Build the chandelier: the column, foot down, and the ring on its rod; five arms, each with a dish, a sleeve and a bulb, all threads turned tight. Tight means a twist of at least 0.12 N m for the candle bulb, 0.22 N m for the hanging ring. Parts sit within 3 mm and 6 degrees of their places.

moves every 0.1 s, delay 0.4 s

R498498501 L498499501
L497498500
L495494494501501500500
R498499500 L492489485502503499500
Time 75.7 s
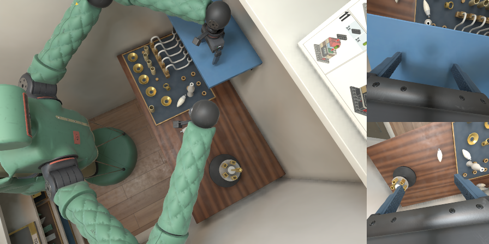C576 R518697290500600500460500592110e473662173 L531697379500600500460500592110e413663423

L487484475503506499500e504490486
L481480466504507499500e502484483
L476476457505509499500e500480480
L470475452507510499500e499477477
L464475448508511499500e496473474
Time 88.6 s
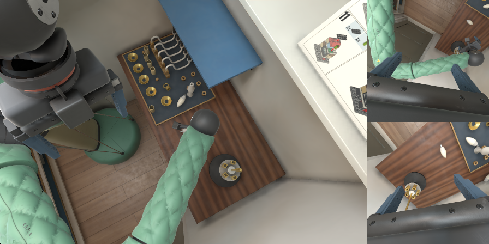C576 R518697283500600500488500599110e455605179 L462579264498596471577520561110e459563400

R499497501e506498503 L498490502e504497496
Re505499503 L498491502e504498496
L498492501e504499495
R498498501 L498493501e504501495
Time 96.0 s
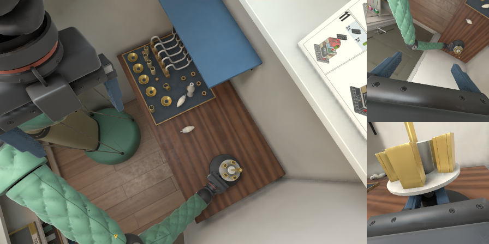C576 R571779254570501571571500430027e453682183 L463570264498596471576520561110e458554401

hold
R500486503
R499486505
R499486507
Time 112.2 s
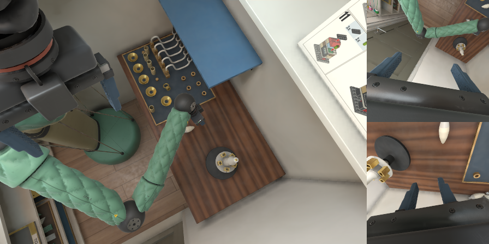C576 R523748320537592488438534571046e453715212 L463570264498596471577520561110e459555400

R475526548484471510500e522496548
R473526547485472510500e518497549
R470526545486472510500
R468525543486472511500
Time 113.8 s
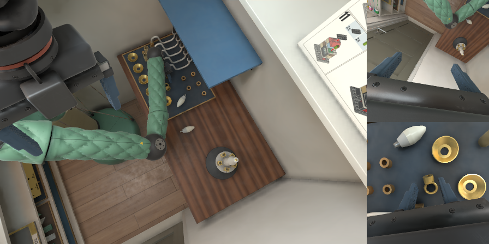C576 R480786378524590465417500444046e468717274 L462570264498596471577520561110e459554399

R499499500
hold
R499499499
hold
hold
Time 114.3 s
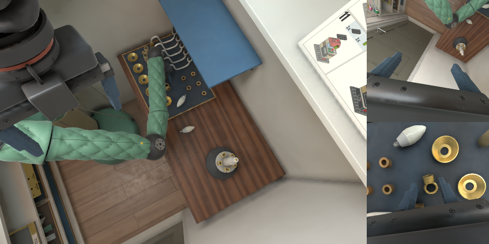C576 R480786378524590465417500444046e469717274 L462570264498596471577520561110e459554399

R499499501
R500504499
R503512495499499500500
R505518492
R505520491499499499500
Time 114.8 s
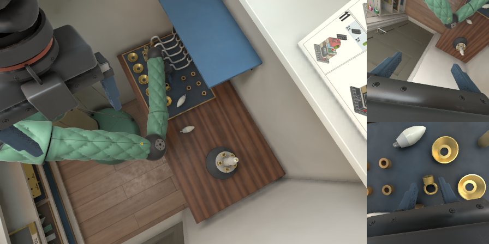C576 R480786378524590465417500444046e468717274 L462570264498596471577520561110e459554399

R503514494
R501506498
R499500500
hold
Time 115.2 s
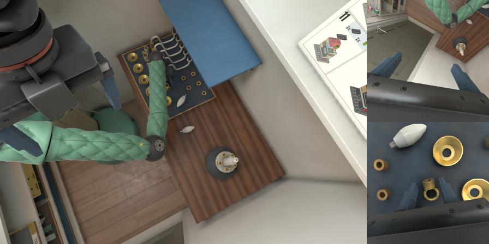C576 R482794374525590464418499442046e467718272 L462570264498596471577520561110e459554399

R499498501500500500473
hold
hold
hold
hold
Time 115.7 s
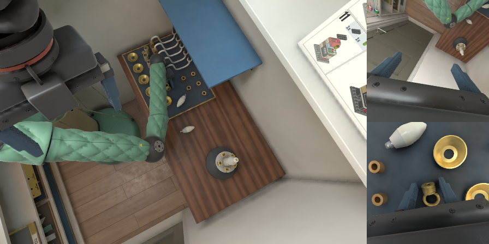C576 R483795374525590464418500442046e467719272 L462570264498596471577520561110e459554399

hold
R498499500
R498499500500500500504
hold
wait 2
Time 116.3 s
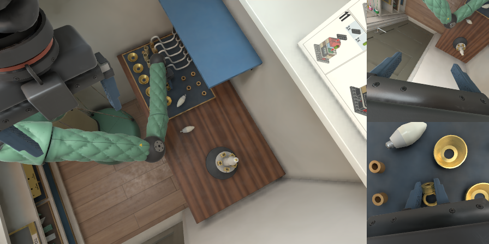C576 R483795374525590464418500442027e467719272 L462570264498596471577520561110e459554399

hold
R500489498500500500492e506493499
R502479494
R509474482
R517475470
R526476461
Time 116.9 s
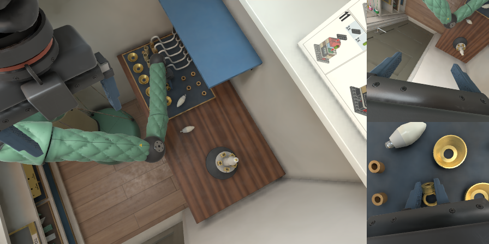C576 R483792374525590464418500442027e468718271 L462570264498596471577520561110e459554399

R531478456
R533479455
R534479454500501499500
R534479456501506495500
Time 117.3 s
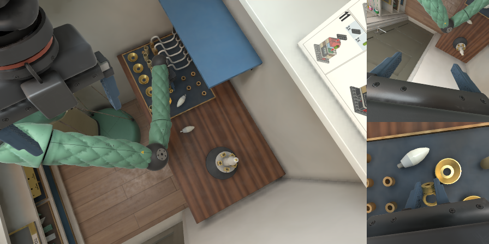C576 R492782360525590464418500442027e472711258 L462570264498596471577520561110e459554399

R535479456502512489500
R535478456503519482500e497487466
R536476454506526477500
R536474454509529472500
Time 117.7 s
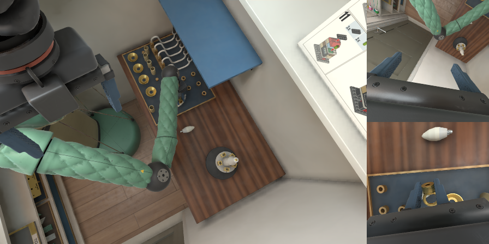C576 R507773339527589464415505448027e474703239 L463570264498596471577520561110e459554399

R534474455511530470500
R534472455514531466500
R532470455517531464500e482503469
R531468456521530462500e480503469
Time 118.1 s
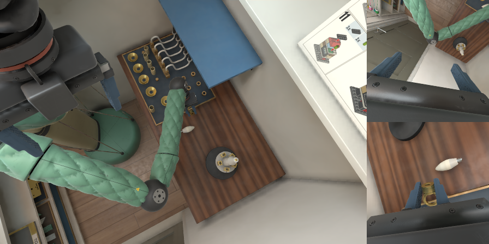C576 R522765321541582460409536480027e470699222 L462570264498596471577520561110e459554399

R528466459523527462500e478505472
R527463459525525461500e477506473
R525461460528523460500e476507474
R523460462530519461500e476506475
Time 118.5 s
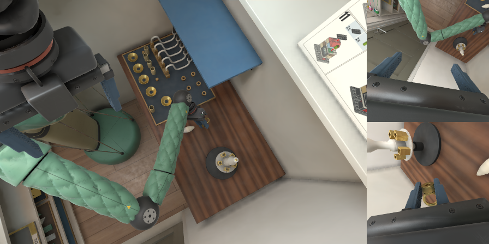C576 R538750298563563455451577540027e462700208 L462570264498596471577520561110e459554399

R522458463531516462500e477504477
R522456463531513463500e478503479
R522455463531510464500e479502481
R520465469525506471500e484502486
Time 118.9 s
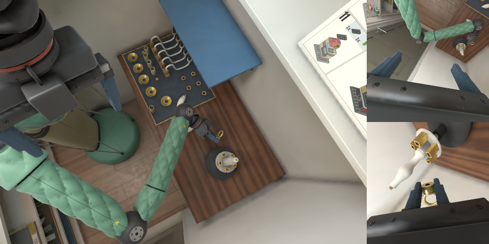C576 R550733280579541454514561578027e450702195 L462570264498596471577520561110e459555400

R518475476519504479500e490502492
R516488484511502488500e497501498
R513497490505500494500
R507500495
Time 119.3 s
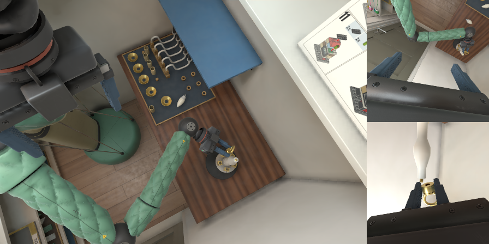C576 R559717264587519455544509589027e441702185 L462570264498596471577520561110e459555400

hold
hold
hold
hold
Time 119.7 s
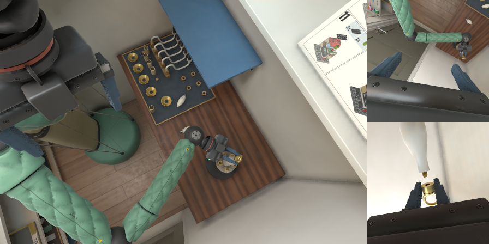C576 R564716260588515456545498589027e439702184 L463570264498596471577520561110e459555400

hold
R498498503
hold
hold
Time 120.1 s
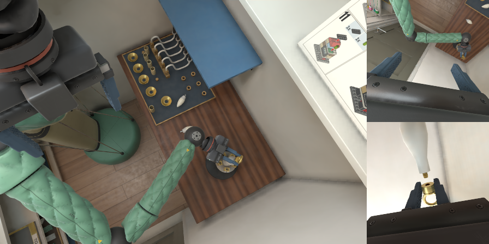C576 R564716260588515456545498589027e439702184 L462570264498596471577520561110e459554400

hold
hold
R499503501501500500500
R499509501501500501500
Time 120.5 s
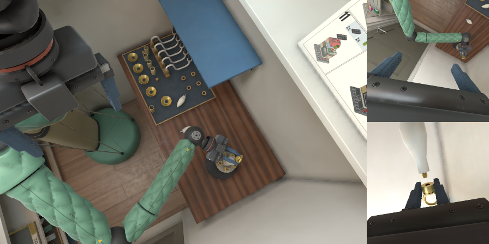C576 R564716260588515456545498589027e439702184 L463570264498596471577520561110e459555400

R499511502
R499509501
R498505501
hold
hold
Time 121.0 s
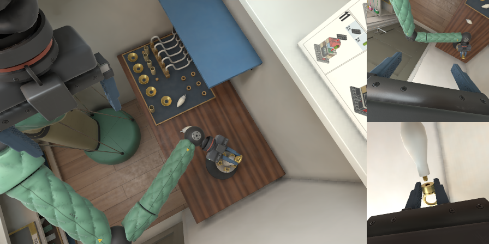C576 R564719260588517456545498589027e439704185 L462570264498596471577520561110e459555400

hold
R499498502500500500525
hold
hold
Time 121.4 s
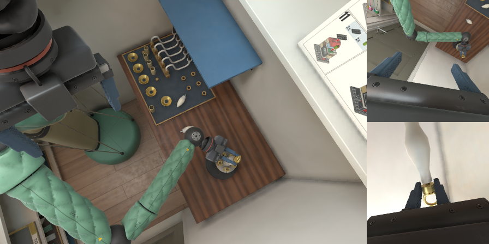C576 R564721260588516456545498589027e438705185 L462570264498596471577520561110e459555400

hold
hold
hold
R498498500501500502500
R498499500505500509500
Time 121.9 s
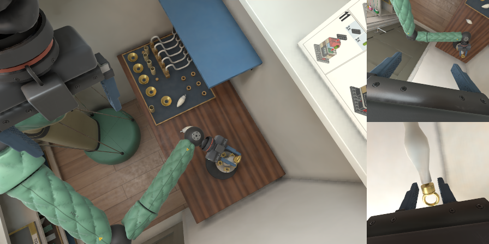C576 R564721261588517456545498589052e439705185 L463570264498596471577520561110e459555400

R498499501508500516500e508492501
R498498502511500522500
R498498502513500526500
R497498503513500527500
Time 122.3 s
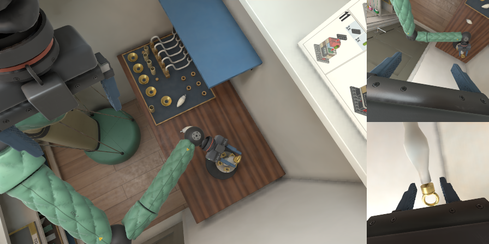C576 R564721260588520456545498589052e439704185 L462570264498596471577520561110e459555400

R497498502513498527500e514490506
R498498502512492527500
R497498501510484526500
R497498502507473526500
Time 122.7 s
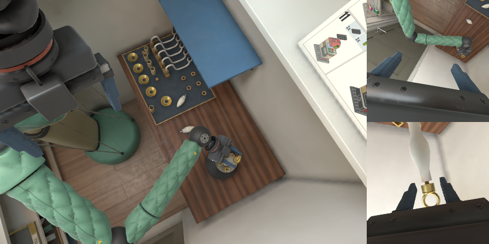C576 R564721261572560464546498589052e443700185 L462570264498596471577520561110e459555400

R497498502504465526500
R497498502500459527500
R498498502497456526500
R498497503494452523500
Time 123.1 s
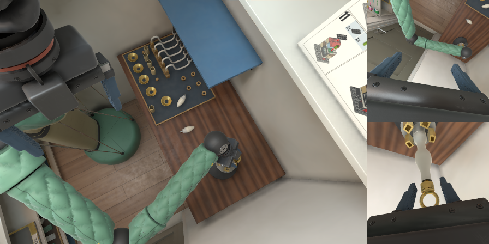C576 R563721261550585484530500595052e446693183 L463570264498596471577520561110e459554400

R498498503492450518500
R498497501493448510500
R497497500496446503500
R497498499499447500500e507490502
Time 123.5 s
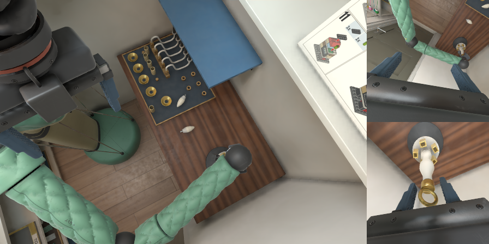C576 R563721261511599504457501590052e455684186 L463570264498596471577520561110e459554400

R498498500500451500500
R499497500500461500500
R499498501499472500466
R499499502499485500500
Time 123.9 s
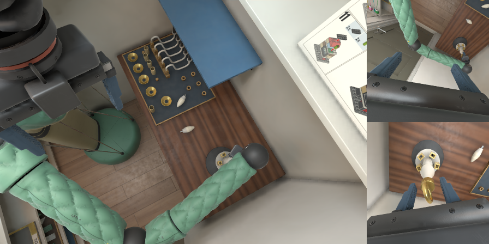C576 R563721261500600500409500541052e459678188 L463570264498596471577520561110e458554400

hold
R499498502
hold
hold
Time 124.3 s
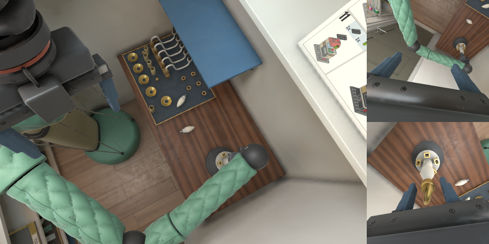C576 R562721261500600500401500488027e460676188 L462570264498596471577520561110e459554400

hold
hold
R499498502500524499500
R499498502500547499500e502508507
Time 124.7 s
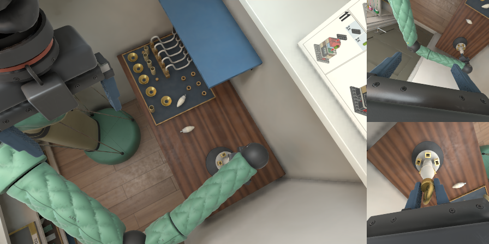C576 R562721261500600500401500487027e460676187 L462570264498596471577520561110e459554400

R499498502500553499500
R499498502500555499500
R499498502500555499500
R498498502500555499500
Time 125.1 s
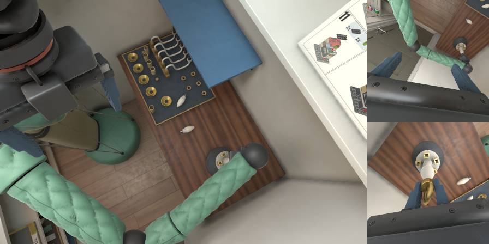C576 R562721261500600500402500521027e460677188 L463570264498596471577520561110e459554400

R498498502500555499500e502513510
R498498502500555499500
R498498502500556499500
R498498502500556499500
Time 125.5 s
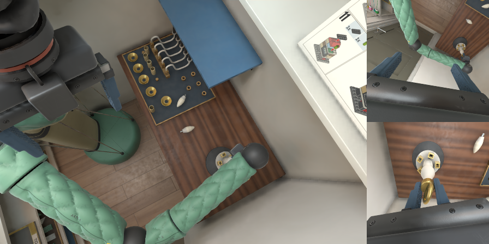C576 R562721261500600500458500591027e459683190 L463570264498596471577520561110e459554400

R498498502500555500500e502514513
R498498502500555500500
R498498502500556500500
R498498502500553500500e502514514
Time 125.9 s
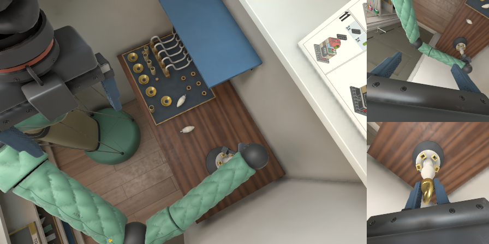C576 R562721261500600500530500595027e458688193 L463570264498596471577520561110e458554400

R498498502500540499500e504500505
R498498502500527499525e505494501
R498498502500513500500
hold
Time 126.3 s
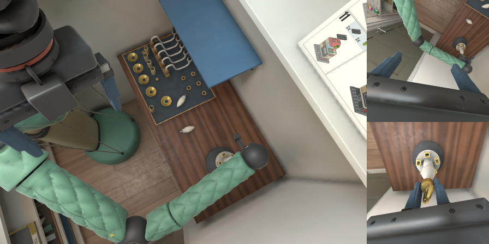C576 R562721261500600500590500544027e457694196 L462570264498596471577520561110e458554400

hold
hold
hold
hold
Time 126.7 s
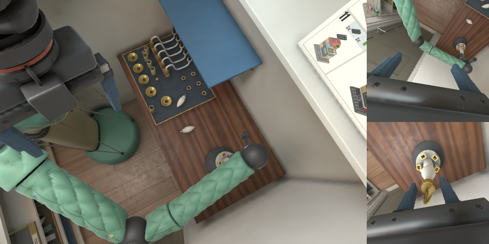C576 R562721261500600500598500522052e458692195 L462570264498596471577520561110e458555400

hold
R499498500
hold
hold
hold
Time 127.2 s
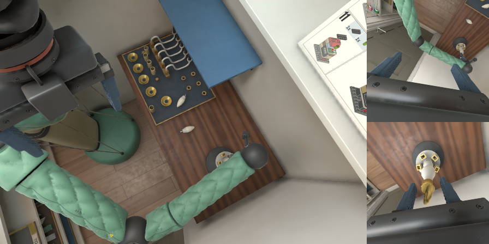C576 R562721261500600500598500522052e457692195 L463570264498596471577520561110e458555400

R498498501500477500500
R498498501500453500500
R499497501500444500500
R498498501500445500500e506485497
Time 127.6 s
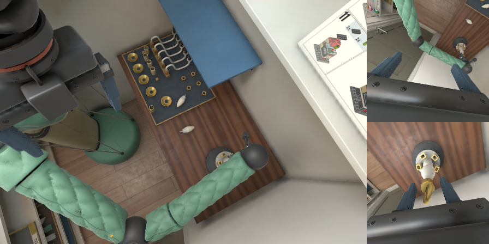C576 R562721261500600500597500526052e457692195 L462570264498596471577520561110e458555400

R498498501501444500500
R499498501500445500500
R499498501500444500500
R499497500500444500500
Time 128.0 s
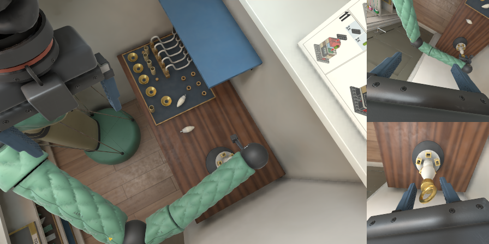C576 R562721261500600500554500584052e458686191 L463570264498596471577520561110e458555400

R498498501500445500500e506488500
R499498501500444500500
R499498501500445500500
R498497501500447500500
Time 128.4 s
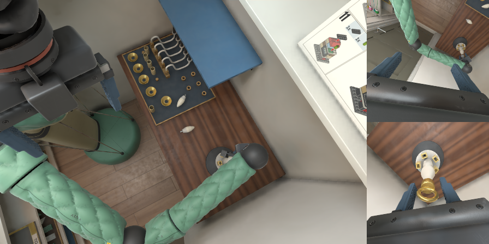C576 R562721261500600500473500596052e459681189 L463570264498596471577520561110e458555400

R498498501500447500500
R499497501500448500500
R499498501500459500500e505493503
R498498501500472500465
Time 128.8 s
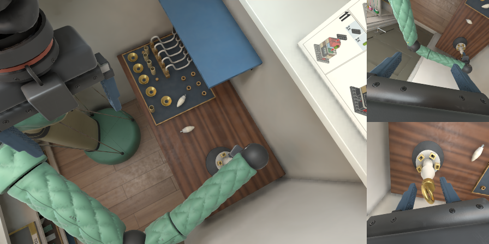C576 R562721261500600500410500544052e459676187 L462570264498596471577520561110e458555400

R498498501500486499500
R499498502500495499500
hold
hold
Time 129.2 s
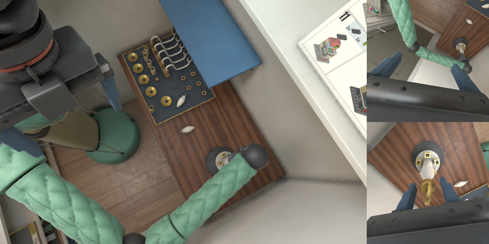C576 R562721261500600500401500483052e460673186 L462570264498596471577520561110e458554400

hold
R498498501500502500500
R498498501500519500500
R498498501500540500500
R498498501500550500500
